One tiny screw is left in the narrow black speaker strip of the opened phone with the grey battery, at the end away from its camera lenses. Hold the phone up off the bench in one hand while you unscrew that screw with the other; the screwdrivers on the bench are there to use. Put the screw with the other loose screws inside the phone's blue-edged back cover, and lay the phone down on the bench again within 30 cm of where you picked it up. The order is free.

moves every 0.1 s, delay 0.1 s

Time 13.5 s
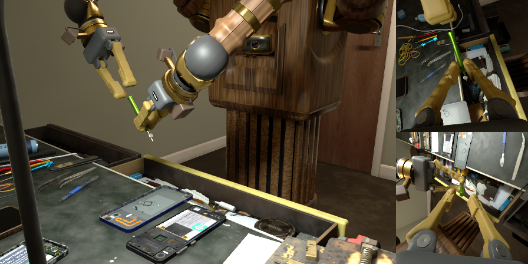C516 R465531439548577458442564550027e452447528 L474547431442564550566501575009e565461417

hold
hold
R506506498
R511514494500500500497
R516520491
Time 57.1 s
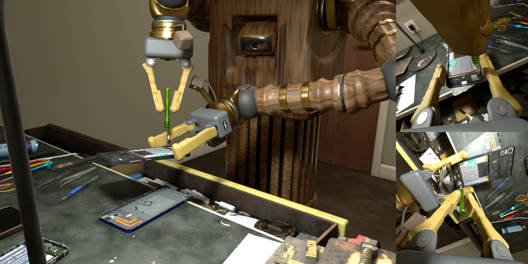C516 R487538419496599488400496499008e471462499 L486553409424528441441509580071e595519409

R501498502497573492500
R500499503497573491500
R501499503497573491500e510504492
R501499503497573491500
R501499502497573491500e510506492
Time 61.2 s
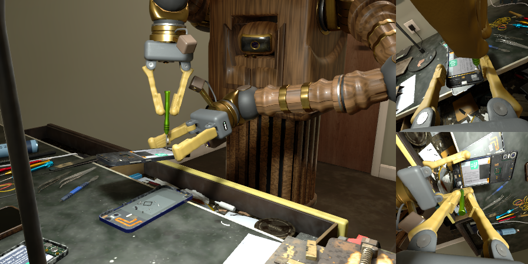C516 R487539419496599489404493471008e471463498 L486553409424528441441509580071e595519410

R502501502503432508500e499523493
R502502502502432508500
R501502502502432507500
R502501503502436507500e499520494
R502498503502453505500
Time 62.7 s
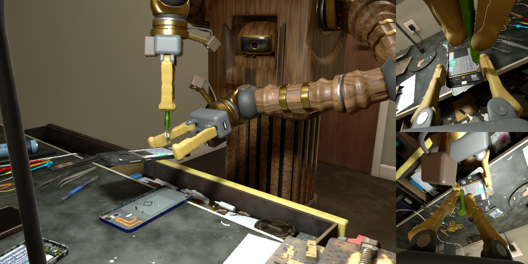C516 R488536420496599489500489401008e469466499 L486553409424528441441509580071e595519410

R503470506
R503471505e504500498
R502477505 L502499500
R502485503 L509499495501498500500
L518500487502495500500
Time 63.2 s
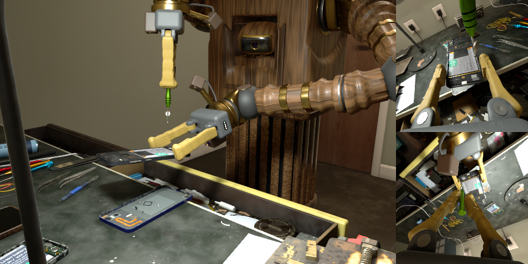C516 R488526421496599489500489401008e469461501 L487553408424528441441509580071e595519409

L531501477504490500500
L541502470506486499500
L547504465507484499500
L549507463507484499500
L542517469506487499500
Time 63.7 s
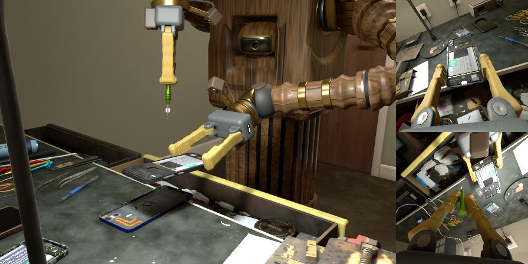C516 R488525421496599489500489401008e469461501 L500554398435533432429504570071e604517408

R500500502499499500500 L531528477504490499500
R497505502494497499500 L519536488
R494511501489494497500 L509537495
R491516500484492495500 L504531500500499500500
R490519500481490494500 L501521501
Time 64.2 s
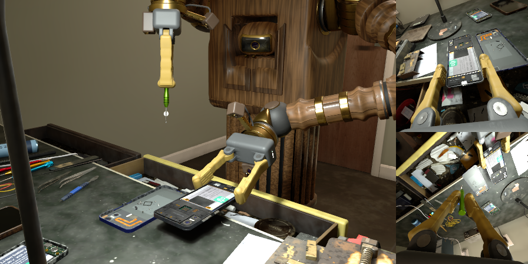C516 R487527421498598482503482402008e466461503 L510566390443537427422501562071e611518409

R490521500479489494500 L501512502
R490521501478488494500 L501506502500500500510
R490521501478488494500e466538525 L501502502500500500508
R490520501478489494500 L501499501
R490520501478489494500 L501498501
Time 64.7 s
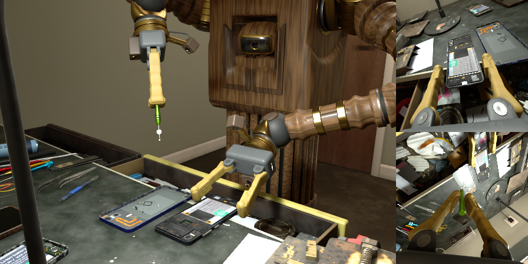C516 R482536420511589455516454413008e452467514 L510571390443538427421501562079e610521410

R491520502478489494500 L501496501500500501500
R491520502478488494500
R491521502478488493500 L501497501500500501489
R491521502477488493500
R491519502478489494500 L500499500
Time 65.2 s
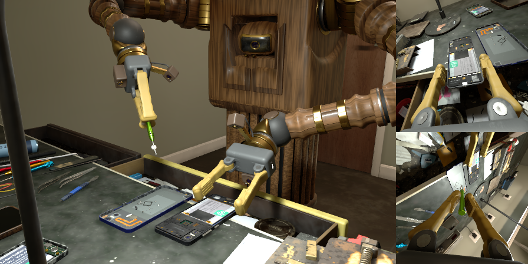C516 R478545419529570435523429434008e441482525 L510570390443537427421500562070e610521410

R491516502480491495500 L497499496
R492514502483493496500 L492500491
R495509502488495498500 L489500486e485503500
R498505502493498499500 L487501484
L487501483
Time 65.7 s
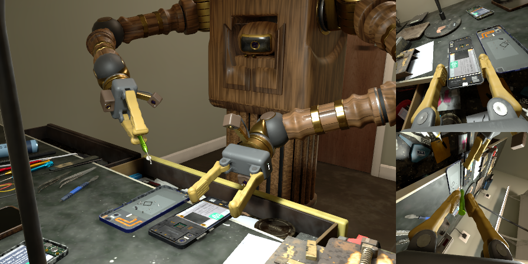C516 R474551420541551424524414455008e438503535 L508570387443537427421501562069e609520410

R502499501 L487501483
L487501483
L489501485
L493501491
L497501495500500500510
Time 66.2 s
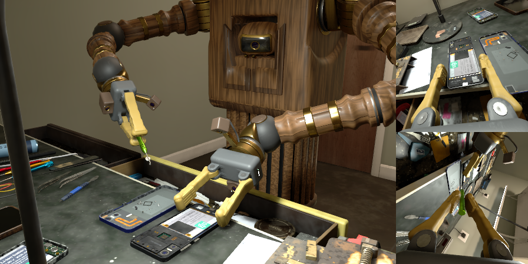C516 R474552420542549424524413457008e438505536 L502570380443537427421500562069e605520410

hold
L500499500
hold
hold
hold
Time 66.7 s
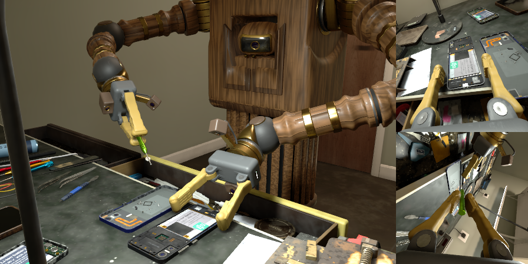C516 R474552419542549424524413457008e438505536 L502570379443537427421500562079e604520410

L501488501
L500477502500501499500
L499473503500506495500
L496477505499511491500
L495485506499516487500
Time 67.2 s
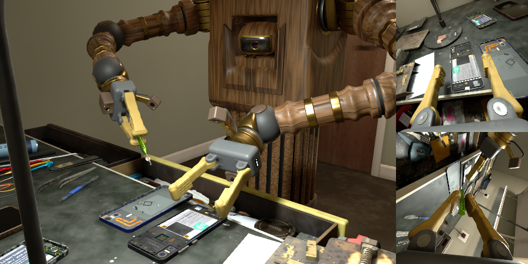C516 R474552419542549424524413457008e438505536 L501564379441539429424503564079e605517408

L494492507499518486500
L494496507499519485500
L494498508499519485496
L494499508499519484500
L494499508499520484492
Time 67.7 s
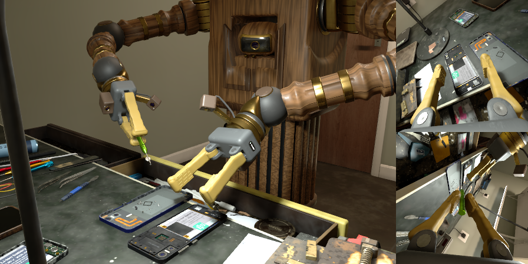C516 R474552419542549424524413457008e438505536 L498561382434550444444517581075e607507406

L494499508498520484500
L494499508499520485492
L495499509499520484500
L495500508499519484492
Re505510493 L496500508499519484500e468467500
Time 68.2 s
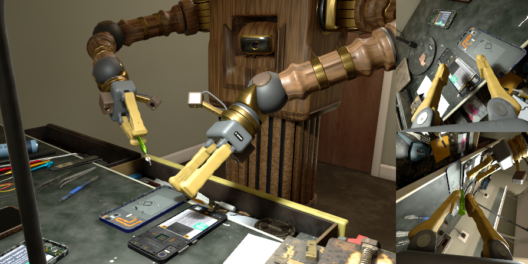C516 R474552419542549424524413457008e438505536 L495561385434564461474528592056e604496404

L496500509499519484491e465467502
Re506512493 L497500510499520484500e461464505
L497500510499520484492e456462508
L498500509499519484500e456467510
L497497508498519484492e458478510
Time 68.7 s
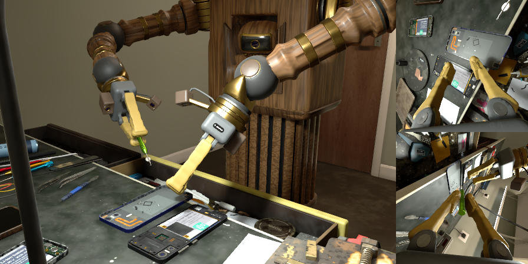C516 R474552419542550424524413456008e438505536 L493562388441578478507532595034e594481404

L497497508498519484500e463490509
L496498509498519484492
L496499510499520484500
L496499510499520484495
L497499510499520484500
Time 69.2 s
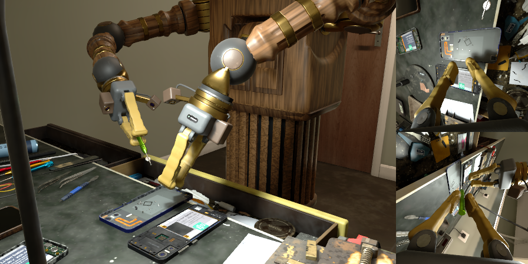C516 R474552419542549424524413457008e438506536 L491561389456589489538529588015e583473407

L497499510499520484500
L497499509499519484500
L497498509499519485500
R503501498 L497498508499519485500
R504504494501500501500 L498498508498520484500
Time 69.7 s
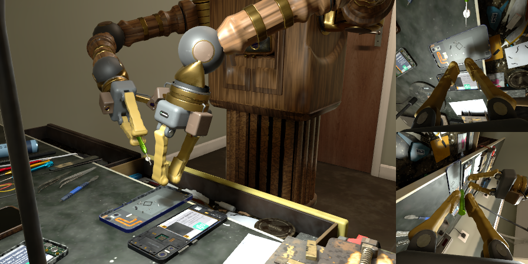C516 R474552419542549424524413457008e438505536 L489561392475597498566519573013e575476409

R506509490 L498498507498520484500
R508511488 L498499507498519484500
R509513487 L499505507499517486500
R510513488 L499513506499514489500
R509511490 L501520505499509493500
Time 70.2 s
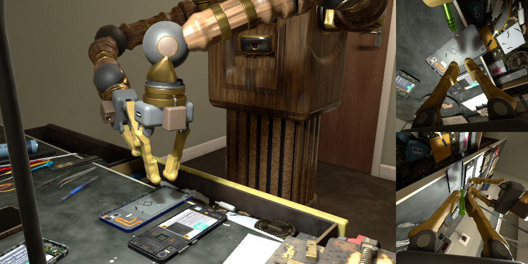C516 R476556415542550424524414456008e441508531 L487562394496600501585503553013e562479414

R508509492 L502521503
L503516502
hold
hold
hold
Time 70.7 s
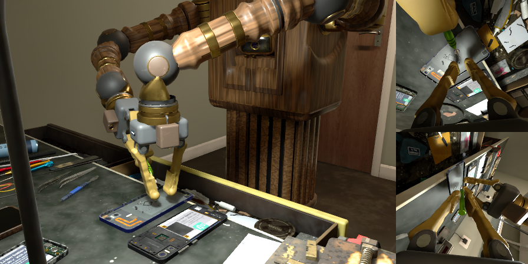C516 R478560412542550424524414456008e443511527 L487569395500600501588500548013e557485417

hold
hold
hold
R502498501
L502498501
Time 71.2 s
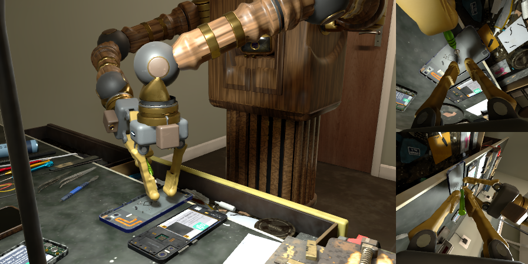C516 R478560412542550424524414456008e443511527 L487569395500600500588500548013e557485417

hold
hold
hold
R505501498 L503501502
R507504495 L504504502499500500500
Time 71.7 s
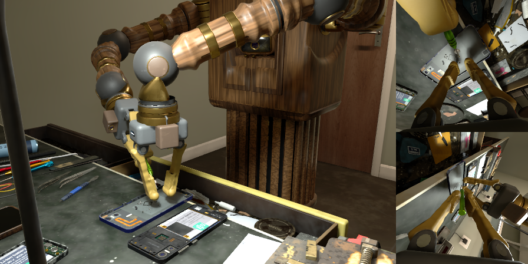C516 R477560411542550424524414456008e443511527 L486569394500600500588500548013e557485417

R508506493 L504507502
R508505493 L504507502
R506503496
hold
hold
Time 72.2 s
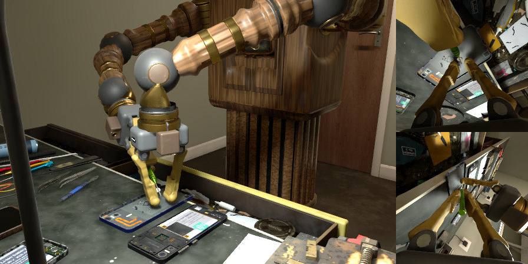C516 R480562408542550424524414456008e446513524 L487572394500600500588500548013e557487417

hold
L503499502499500500493
hold
hold
L503498503500500500500
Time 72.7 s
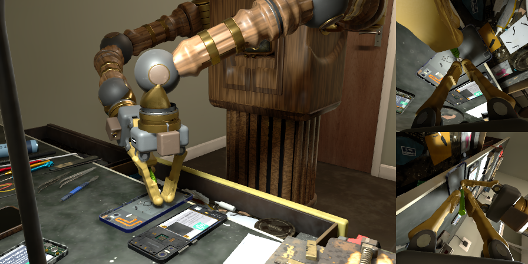C516 R480563408542550424524414456008e446513524 L487572394500600499588500548002e557487417

hold
hold
L502498502500500500497
R502497502
R502495502
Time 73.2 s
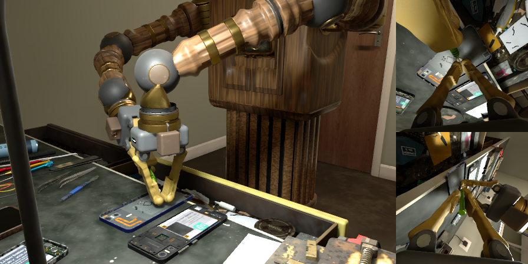C516 R480563408541550424524414456008e446513524 L487572394500600500588500548001e557487417

R502493503 L503498502
R502492504
R501491505
R499491507
R498490509
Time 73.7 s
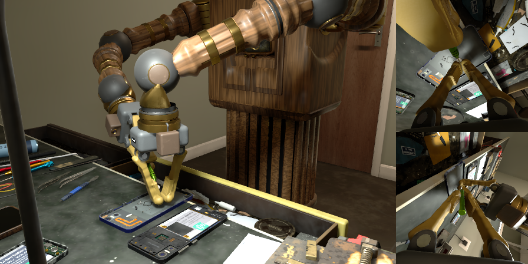C516 R479561409542550424524414456008e445512525 L487572394500600500588500548001e556487417

R497490512 L503498502499500500507
R496490514
R496491514
R498493511
hold
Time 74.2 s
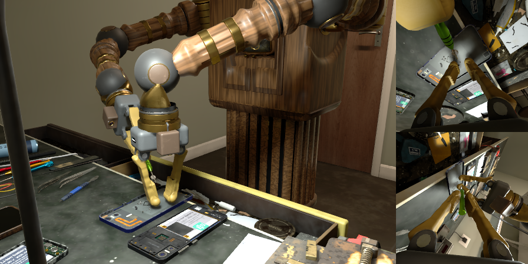C516 R477558413541550424524414456008e442509528 L487572394500600500588500548013e556487417

hold
R502498502
hold
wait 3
R502498501501503498500 L503489502
R501498501503506495500 L503478502
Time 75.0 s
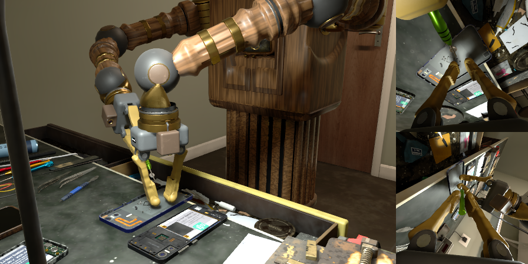C516 R476557414542550424524414456008e441508530 L487572394500600500588500548013e556487417

R500498501504510491500 L508465501
R500497500506512488500 L514458501500500500503
R500497500507514487500e504499492 L526460499
R500497500507514487500 L537465498500500500513
R501497500507514487500 L545471497
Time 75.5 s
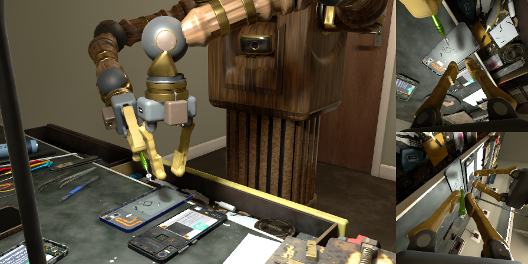C516 R475557413538550422504415447008e441505529 L491558394500600499588500548019e562478414

R501497500507514486500 L548474497500500500517
R502497500507514486500 L550476496
R503497501508514486500 L550477496500500499517
R505497501508515487500 L550477497
R505497501508515487500 L548478497500500499517
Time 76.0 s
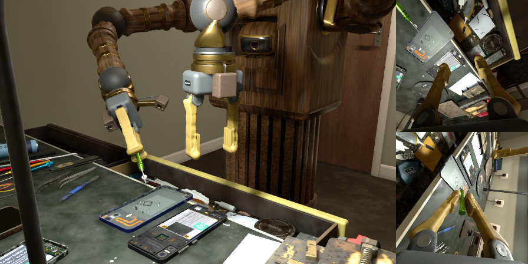C516 R474557412533551421477423441008e441496525 L510548392499600499588501548056e582468409

R505497502507515487500 L542481497e526493497
R504498502508515486500 L533485498
R504499502507515486500 L521491500
R503499502507514486500
R502499501507514486500 L505498501
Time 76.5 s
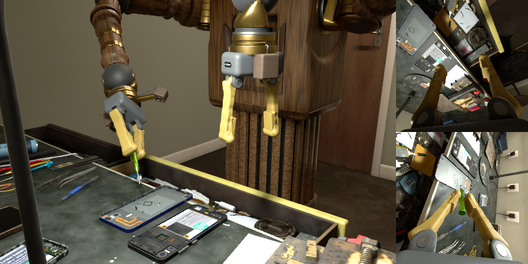C516 R472557412526554420450437441008e447479516 L524542391500600499588501547070e597463407

R501499501507514486500
R501498501507515486500
R502498500507514486500
R501498500507514486500
R500498500507514486500
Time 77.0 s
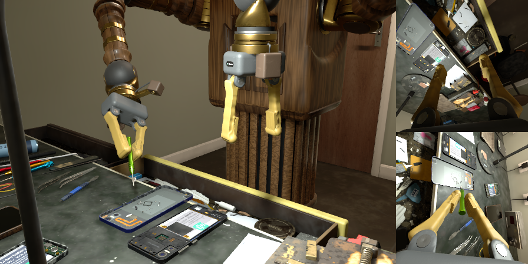C516 R471557411521558421428455448008e451474513 L524542391500600499588500548070e598462408

R500499500507515486500
R500498500507515486500
R499498499507514486500
R499498499507514486500
R499499500507514486500
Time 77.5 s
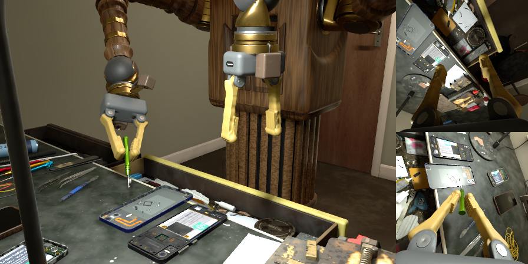C516 R469558410517562423411476461008e454471510 L524542391500600499588500548070e598462408

R500499500507514486500
R500500500507514487500 L502499501
R499503500507513488500
R500510501506509492500
R501516501506505496500
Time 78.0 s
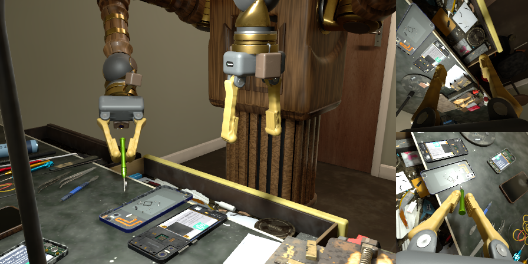C516 R467559410514567427402497478008e456469509 L524542391500600499588500547070e598462408

R502516503507502499500
R502511505509501501500
R502507506511501502500
R502505506513500503500
R502506506513500503500
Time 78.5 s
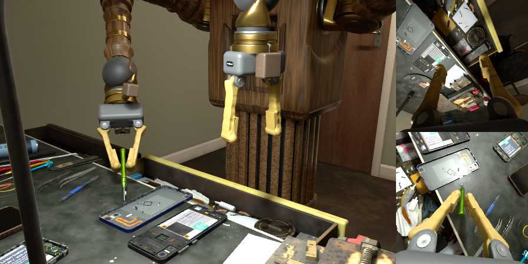C516 R467564411512575435402500481008e459470505 L524542391500600499588500547070e598462408

R502506506513500503500
R501506505513500502500
R501505505513500502500
R502505505513500503500
R502506505513500503500
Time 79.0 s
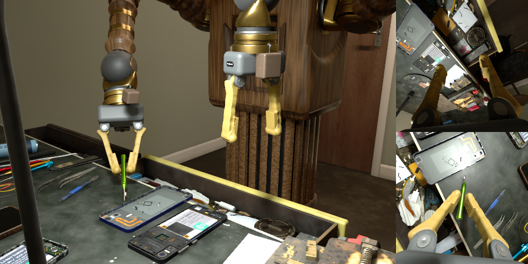C516 R467567413510586450402500481008e466468500 L524542391500600499588500547070e598462408

R502505504513500503500
R502506505513500503500
R502506505513500502500
R501506505513500502500
R501506505513500502500
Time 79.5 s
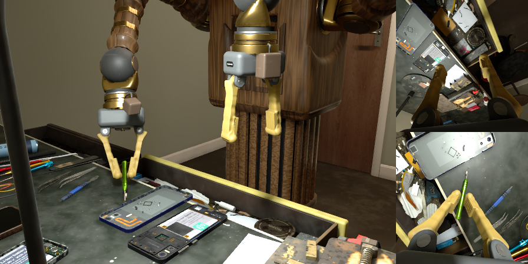C516 R467570414507594466402500481008e472469495 L524542391500600499588500547070e598462408

R502506504513499503500
R502506504512500503500
R502505505510500502500
R502503505507500502500
R502501504504500501513
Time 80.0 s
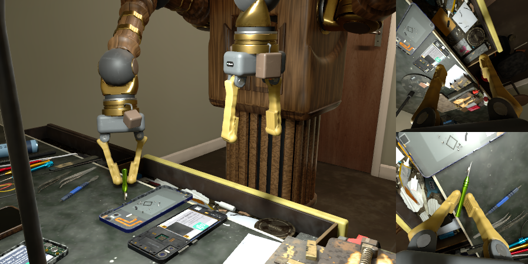C516 R467572415504598482402500481008e478476491 L524542391500600499588500547070e598462408

hold
hold
hold
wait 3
R502489504499500500500
R502478504
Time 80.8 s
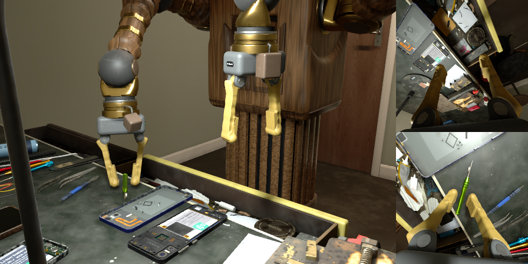C516 R467573415503599484402500481021e479478490 L524542391500600499588500547070e598462408

R501462508498500500500
R500452514498500500516
R497449525
R496452535499500500532
R495456541
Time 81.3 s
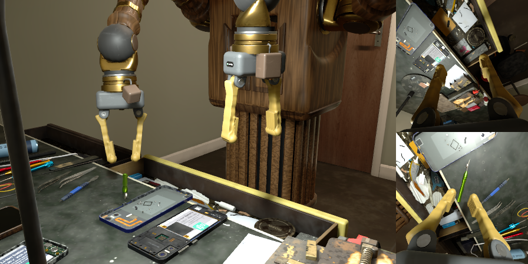C516 R466559418503598482402500481035e477464494 L524542391500600499588500548070e598463408

R496460542500500500517
R497467535
R498476527
R499485517
hold
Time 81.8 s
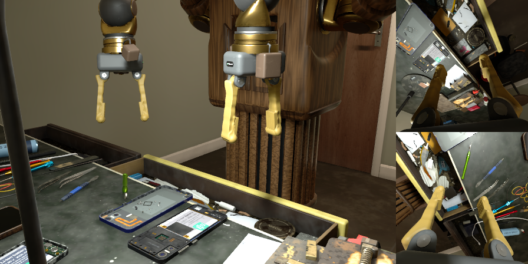C516 R464544432503598481402499482070e475445506 L524542391500600499588500547070e598463408

hold
hold
hold
hold
hold
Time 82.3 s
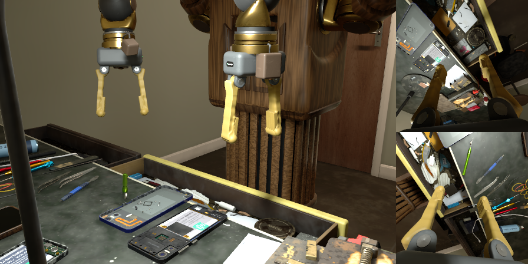C516 R463543434503598482402500482070e474443508 L524542391500600499588500547070e598463408

hold
hold
hold
hold
hold
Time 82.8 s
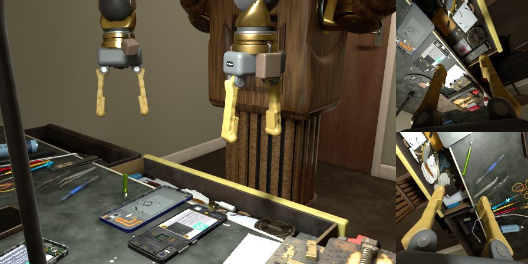C516 R463543434503598482402500482070e474443508 L524542391500600499588500547070e598462408

done
